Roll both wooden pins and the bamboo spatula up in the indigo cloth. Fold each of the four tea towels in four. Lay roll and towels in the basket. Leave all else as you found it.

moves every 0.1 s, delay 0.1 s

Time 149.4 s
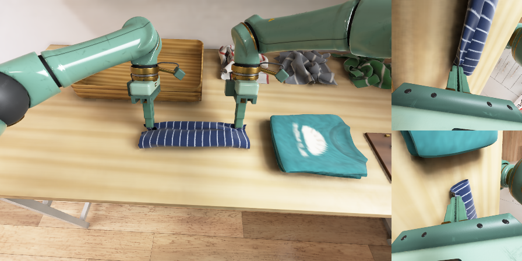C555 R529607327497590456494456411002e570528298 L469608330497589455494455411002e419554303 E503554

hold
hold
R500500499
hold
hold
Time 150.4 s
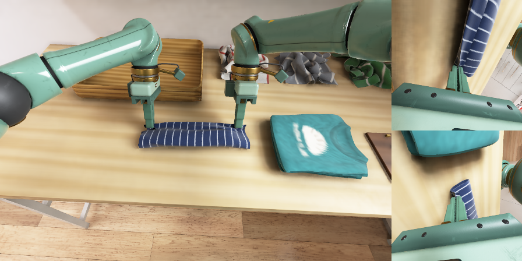C555 R529607327497589455494455411002e570528298 L469608330497589455494455411002e419555303 E503554

hold
hold
hold
hold
R500501501 L500500501
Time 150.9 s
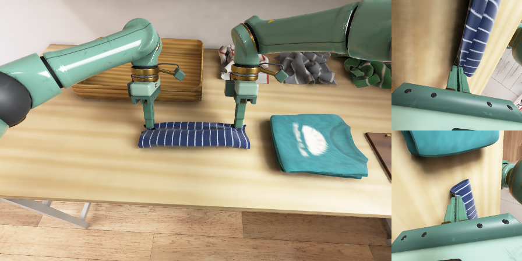C555 R529607327497589455494455411002e570528298 L469608330497589455494455411002e419555303 E503554

R500503502 L500502502
R500504502499500500500 L500502502
R500504503 L500502501
R500504503 L500502501
R500504502 L500502501
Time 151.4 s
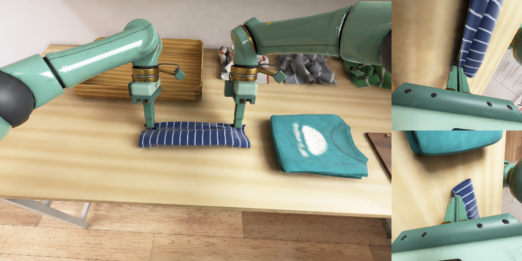C555 R529609329497589454494454411002e569530299 L469609331497589455494455411002e420555303 E503554

L500501501
R500501500
hold
hold
hold
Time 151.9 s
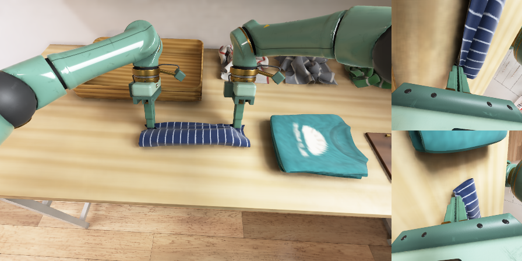C555 R529610329497589455494454411002e568532299 L469610331497589455494455411002e421556303 E503554

R501499500500500499515 L500499500500499500514
R501499500500500499510 L500500500500499500510
R500500501 L500500501
R500500501500499500505 L501500501500500500506
R501499502 L501499502
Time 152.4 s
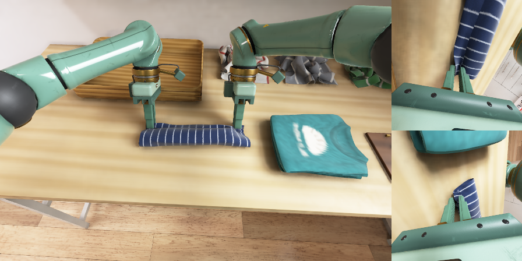C555 R529610330497589454494454411012e567532299 L469610332497589455495455411012e421556303 E503554

R501499503501500500503 L500499502
R500498504503500500500 L500498504503500500503
R500496505506500500500 L501495506506500500505
R500493506507500500500 L501492506507500499500
R500491507507500500505 L501490507507500499503
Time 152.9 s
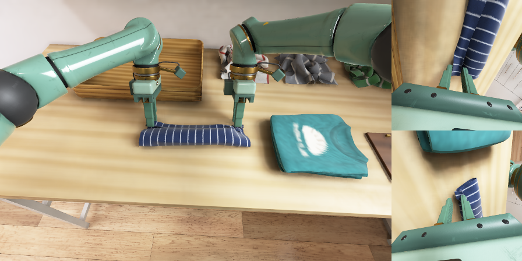C555 R529609332498591459494459409021e568531299 L470609334497591459495458409023e421555303 E503554

R499490506507500499500 L501490507507500500500
R500490505507500499506 L501490505507500500506
R499491503508500500500 L501490502508500500500
R498492501510500500506 L502490501510500500506e490501496
R498492498510500500500 L503491499510500499500
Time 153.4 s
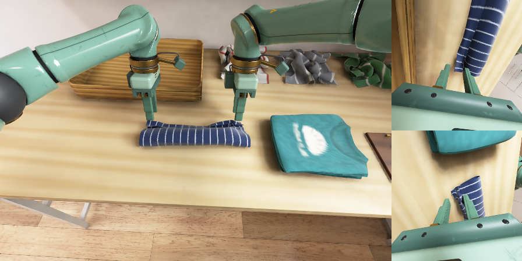C555 R529604335499596472494472404032e571524297 L470604337498596472494472404032e417553303 E503554

R497491497510500500506 L503492497510500499506
R496492496510500500500 L503492496510500500500
R496492495510500499506 L503492495510500500506
R496492493510500499500 L504492493510500499500
R495493491509500500500 L504492492509500499500
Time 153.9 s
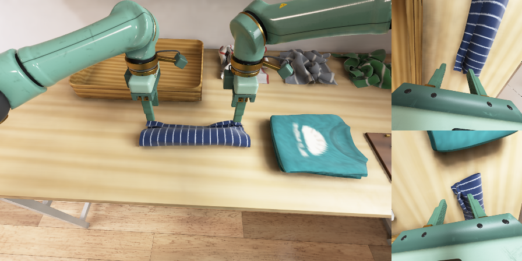C555 R527600334500600491494491401050e577517294 L472600336499600491494491401050e411554301 E503554

R497495494506500500500 L502495495505500500500
L501498498502500500500
hold
hold
R509496496500496500497 L504499497499500500503
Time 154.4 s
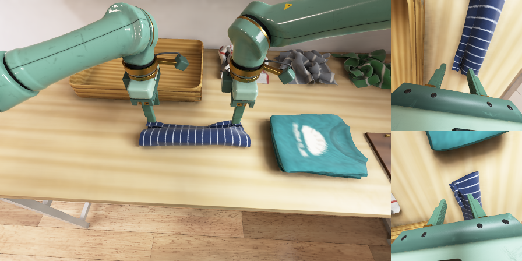C555 R526599332500600500494500400050e580513293 L473598334500600500494500400050e409553300 E503554

R518493492500492500496 L508499495500499500506
R521493491499491500500 L511500494
R520493491499491500500 L511500495
R519493490499491500500 L510500495499499500500
R519493490500491500496 L511499494499499500505
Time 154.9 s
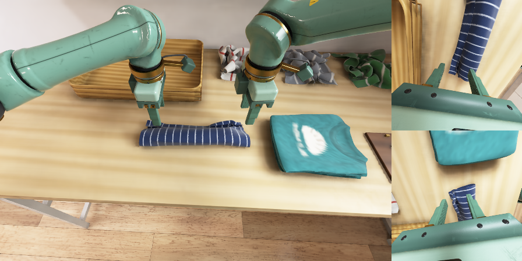C555 R534596329500600500507500400046e587510289 L477598332500600500495500400056e411553301 E503554

R519494489500491500500 L511499494
R519494489499491500500 L511499495500499500503
R518494488499491500500 L512499495
R518494488500491500496 L512500494
R517494488500490500500 L512500494
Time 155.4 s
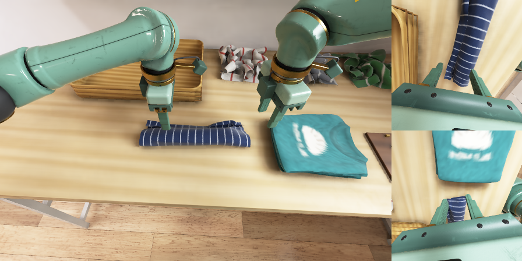C555 R545593323500600500524500403042e598507283 L483598329500600499497499400064e416552303 E503554

R517494488499490500500 L512501494500499500500
R517495487499489500500e519503487 L512502495
R516495487500489500496e522508486 L513502494500499500503
R516495486500489500500 L513503494
R516495485500489500500 L514504494500499500500
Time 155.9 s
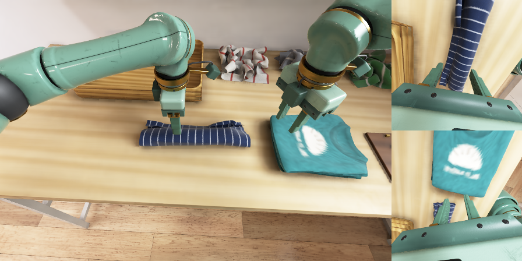C555 R554590316500600500543500410034e608508275 L490599325500600499498499400064e421552304 E503554

R515495484500489500500e518503483 L513505494
R515495484499489500496e518507484 L514505494501499500500
R515495484499489500500e517506484 L514505494e512507500
R514496485500490500500e514505484 L513505494500499500500
R508498490500494499500e509506491 L508503497
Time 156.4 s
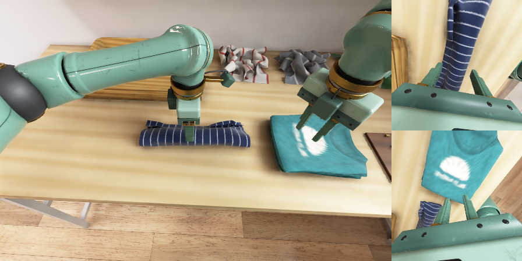C555 R563587308499600500562500421030e618510265 L498602322499600500500500400067e427555305 E503554

Re502501498
hold
hold
L500502498500500499497
L500506497
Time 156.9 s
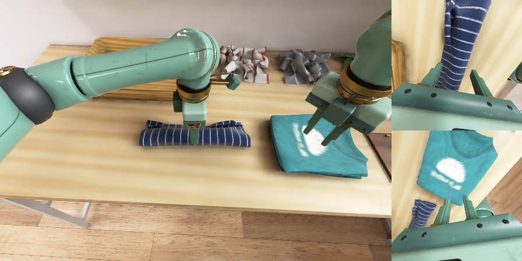C555 R565587305500600500566500425030e620511262 L500603322499600500500500400067e429555305 E503554

L500508498500501500496
L500507499501501500500
L500506498
L500505499
L500505500
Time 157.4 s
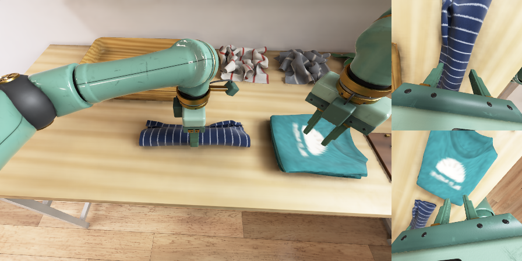C555 R565587305500600500566500425030e620511263 L500607321500600500499500400061e429558304 E503554

L500505499
L500505499
L500505500
L500504500
L500503499
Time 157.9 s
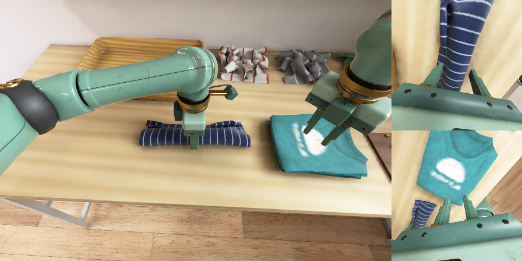C555 R565587305500600500566500425030e620511263 L500610321500600500500500400061e429560303 E503554

L499503499
L499503499
L500502500
hold
hold
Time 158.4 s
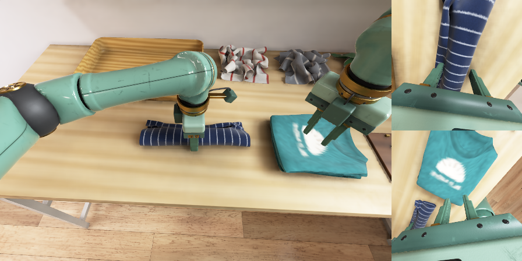C555 R565587305500600500566500425030e620511263 L500612321500600500499500400061e429562303 E503554

hold
L500499499500500500495
L500500500
L500500501499500500495
hold
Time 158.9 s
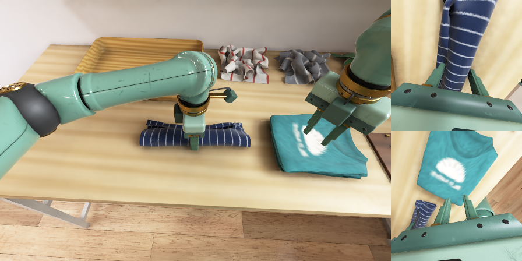C555 R565587305500600500566500425030e620511263 L500612321500600500499500400057e429562303 E503554

L500499500500500500495
hold
L500500500500500500495
hold
L500500499500500500495
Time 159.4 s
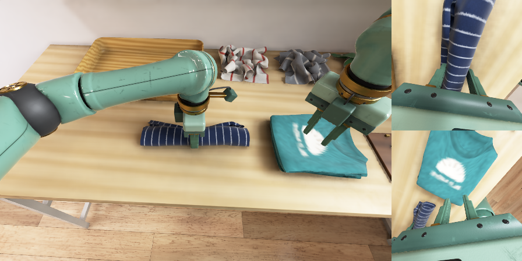C555 R565587305500600500566500425030e620511263 L500612321500600500499500400048e429562303 E503554

hold
hold
L499501500499500500495
hold
hold
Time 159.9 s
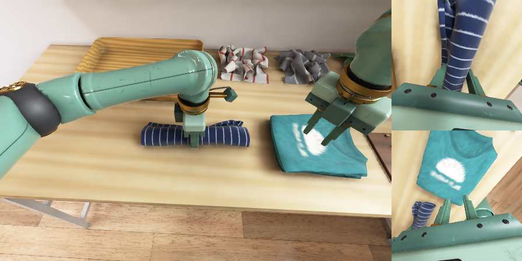C555 R565587305500600500566500425030e620511263 L500611321500600500499500400045e429561303 E503554

hold
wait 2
L500500500501500500507
L500499500
L499498500
L499496499
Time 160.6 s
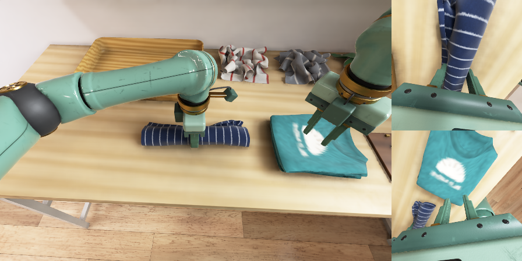C555 R565587305500600500566500425030e620511263 L500611321500600500499500400045e429561303 E503554

L500495499
L500494500
L500493500500500500507
L500493500500500500507
L500492500
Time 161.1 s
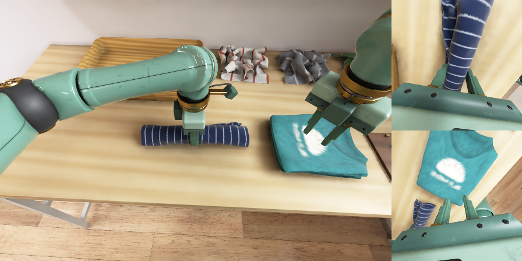C555 R565587305500600500566500425030e620511263 L500609321500600500499500400043e429560303 E503554

L499490500500500500497
L499488500
L499487500500500500497
L499485500
L498483501500500500497
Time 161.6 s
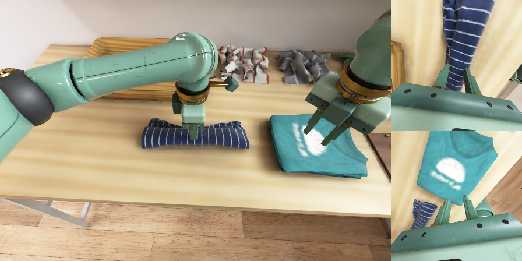C555 R565587305500600500566500425030e620511263 L500603322500600500499500400034e429555305 E503554

L498482501
L498488500500501500497
hold
L500500500500500500497
hold
